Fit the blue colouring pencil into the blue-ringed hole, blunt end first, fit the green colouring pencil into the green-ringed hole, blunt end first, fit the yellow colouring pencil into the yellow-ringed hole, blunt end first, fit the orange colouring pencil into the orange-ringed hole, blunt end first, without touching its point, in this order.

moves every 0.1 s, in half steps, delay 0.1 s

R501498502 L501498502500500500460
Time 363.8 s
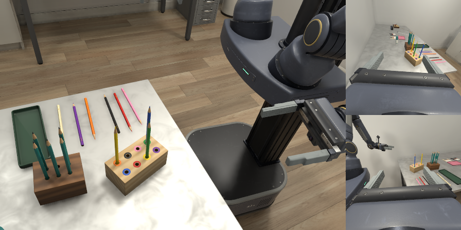C545 R507589464523507403403498477110e535521539 L565595339403518483482497598110e629510371

L491500505500504497460
L477504510498510494460
L456510517496518490500
L436514524497524484460
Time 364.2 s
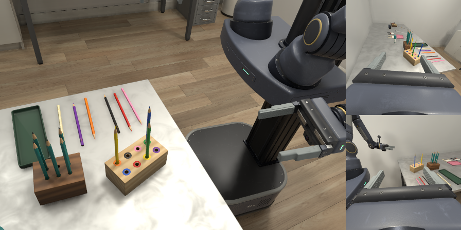C545 R507589464523507403403498477110e535521539 L561596340403521487487499599089e628510371

L424516528496530480460
L421518531496532480460
L421518531496532480463
L420518530496532480500
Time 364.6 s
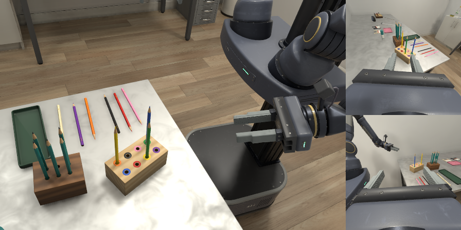C545 R506589464523507403403498477110e535521539 L546600346406533507508502600031e625511370

L420516530494532478500
L424516528496530480500
L427516529496530480500
L434516525497528481500
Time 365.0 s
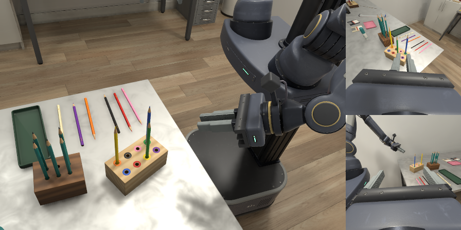C545 R506589464523507403403498477110e535521539 L529604352416547527531502595016e617514366

L446512520497522484500
L464508513496514490500
L481502509499508496500
hold
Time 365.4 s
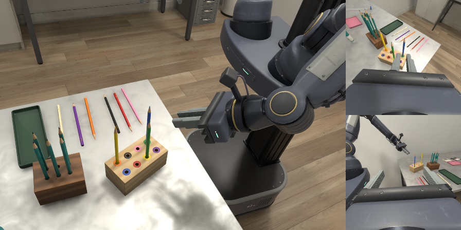C545 R506589464523507403403498477110e535521539 L518607356426556537545500589016e608517363

L501498502500500500500
hold
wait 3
L503498503
hold
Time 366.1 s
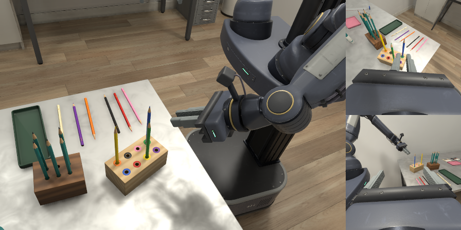C545 R507589464523507403403498477110e535521539 L518606356426556537545500589016e608517363

hold
L501500502
L488508508
L471520515
L453534525500502500500
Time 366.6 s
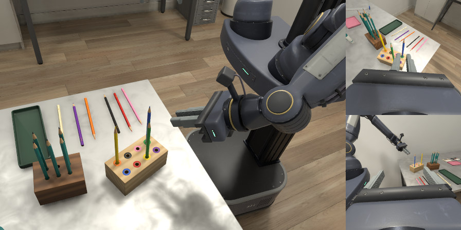C545 R507589464523507403403498477110e535521539 L517607357426556537545500589016e607518363

L444542527
L451538526
L459530522
L472522516
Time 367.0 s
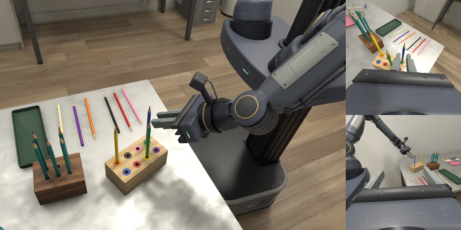C545 R506589464523507403403498477110e535521539 L506615362427556538546500589016e599524359

L479516513
L490508506
L495502504
hold
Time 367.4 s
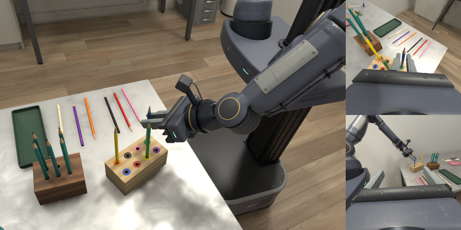C545 R507589464523507403403498477110e535521539 L501619365427556538546500589016e595527357

L503498500500500500484
L503498500
hold
hold
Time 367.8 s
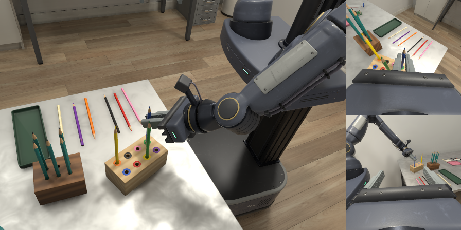C545 R507589464523507403403498477110e535521540 L501619365427556538546500589007e595527357

hold
hold
L501478502
L501454502
L501434502
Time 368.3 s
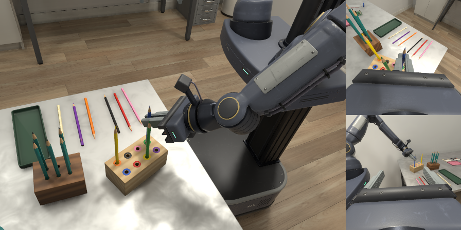C545 R506589464523507403403498477110e535521539 L501618365426556538546500589006e595527358

L503428500
L500430494500498500500
L495442485500496500500
L484464461500488500500
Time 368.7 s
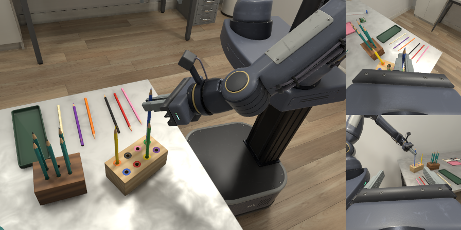C545 R507589464523507403403498477110e535521539 L501604364426556538545500589006e599519364

L472484434501480502500
L466496421501474502500
L465500417500472500500
L470508428498476501500
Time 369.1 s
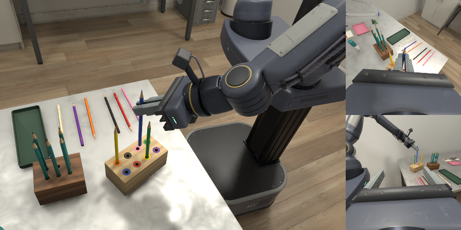C545 R506589464523507403403498477110e535521539 L496600353422556529534499594006e597519364

L480520449498482501500
L491528471
L498528489500496500500
L502518499
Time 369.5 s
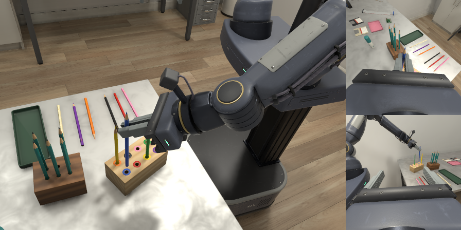C545 R506589464523507403403498477110e535521539 L491603341419556518522500598006e593523361

hold
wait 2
L503498503
L503500503503500500500
L503502503
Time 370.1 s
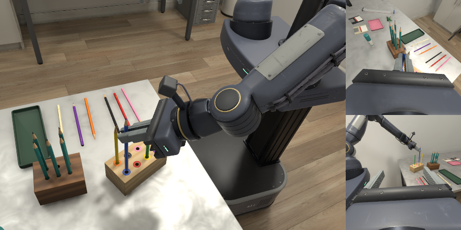C545 R507589464523507403403498477110e535521539 L491606341419556518522500598006e593525361

L501508502
L501510502
L501510502
L501510502
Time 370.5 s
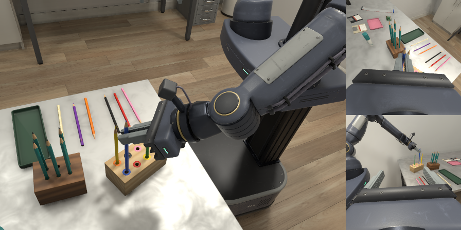C545 R506589464523507403403498477110e535521539 L491607341419556519521498598006e592526360

L501510502
L501514502
L501520502
L501500502
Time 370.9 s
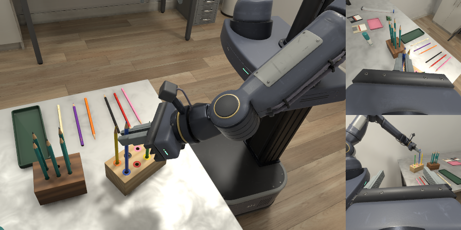C545 R507589464523507403403498477110e535521539 L491608341419555519521499598006e592526359

hold
hold
hold
hold
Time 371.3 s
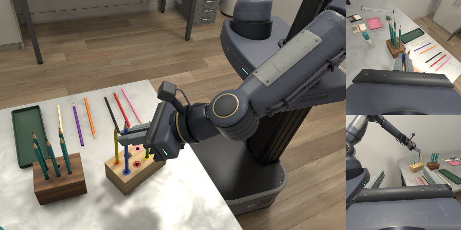C545 R506589464523507403403498477110e535521539 L490608341419556519521498598006e592526359

hold
L501498502
L501494502
L503490500
L503490500
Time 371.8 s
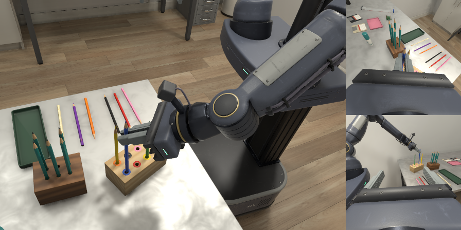C545 R506589464523507403403498477110e535521539 L490607341419556519521498598006e592526360

L501494502497500500500
L501502502
L501506502
L503510500
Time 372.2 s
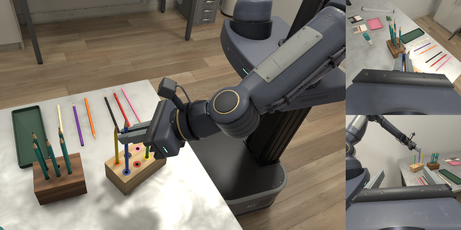C545 R507589464523507403403498477110e535521539 L491607341419556518521500598006e592525360

L501510502
L501510502
L501510502
L503510500
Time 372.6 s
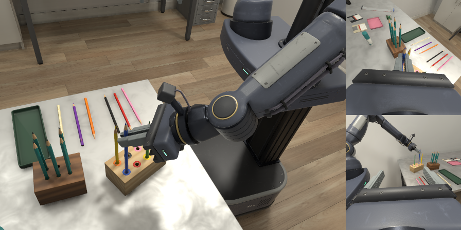C545 R507589464523507403403498477110e535521539 L490609341419556518521500598006e592527359

L504510502
L503510500
L501510502
L501510502
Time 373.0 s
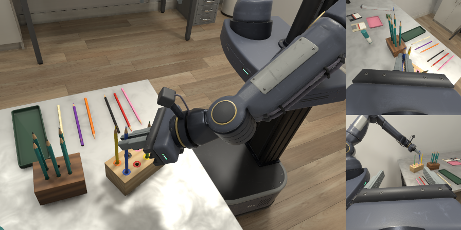C545 R507589464523507403403498477110e535521539 L491612341419556518521499598006e592528358

L501508502
L503508500
L501508502
L501510502
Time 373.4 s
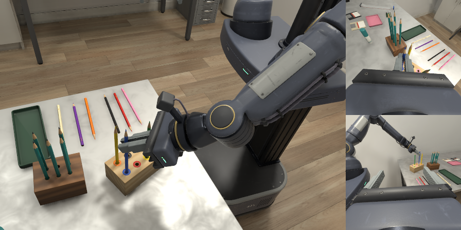C545 R507589464523507403403498477110e535521539 L491614341419556518521499598006e591529357

L501510502
L503510500
L503508500
L501508502
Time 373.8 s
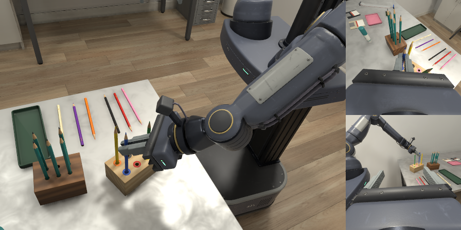C545 R507589464523507403403498477110e535521539 L491617341419556518522499598006e591531356

L501508502
L501510502
L503510500
hold
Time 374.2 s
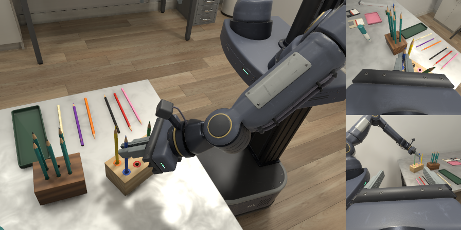C545 R507589464523507403403498477110e535521539 L490619341419556518521499598006e590532355

hold
hold
hold
L501500502500500500510
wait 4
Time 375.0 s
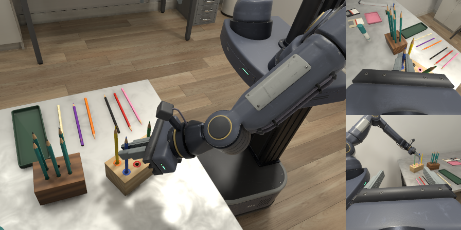C545 R507589464523507403403498477110e535521539 L491619341419556518521499598015e590533355

hold
L504494502
L520484499
L540474497
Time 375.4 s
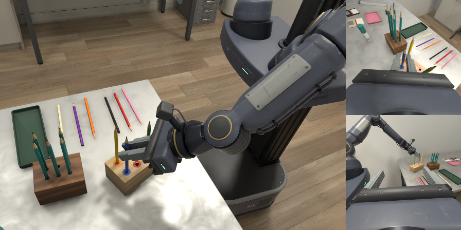C545 R506589464523507403403498477110e535521539 L491619341419556518521499598016e591533355

L562464502499502498500
L576460514498506494500
L580462531497510487500
L575470541497510484500
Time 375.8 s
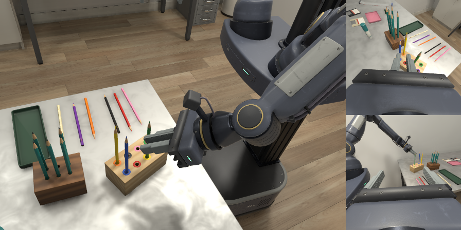C545 R507589464523507403403498477110e535521539 L504612342421558519524500597016e599525358

L560478538497510487500
L542486527498506491500
L520494514499504496500
hold
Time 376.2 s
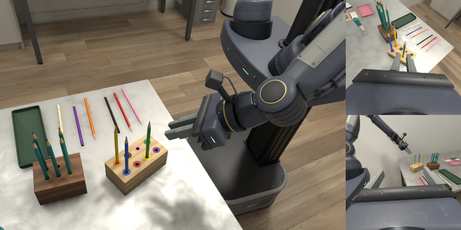C545 R507589464523507403403498477110e535521539 L515608349427565522529500596016e605516366

hold
L501498502
L500500503
L490508504
L477520507
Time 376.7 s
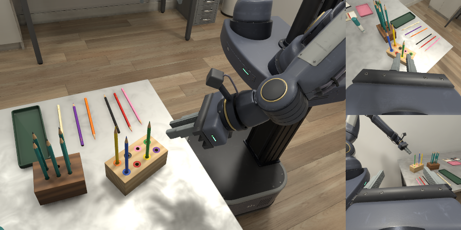C545 R507589464523507403403498477110e535521539 L515608349428565522530500595016e605515366

L462532511500500497500
L456538514
L459536514
L468528509
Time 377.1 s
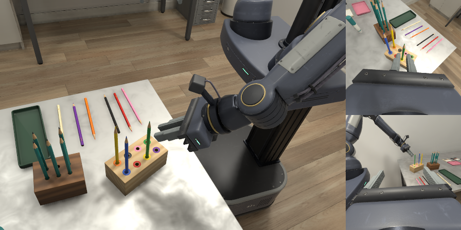C545 R506589464523507403403498477110e535521539 L508614351429566523530500595016e599519363

L478520508
L482516507
hold
hold
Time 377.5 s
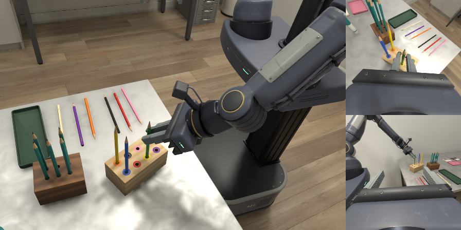C545 R507589464523507403403498477110e535521539 L502619353428566523530500595016e594524361

L501498502
L501498502500500500484
hold
hold
hold
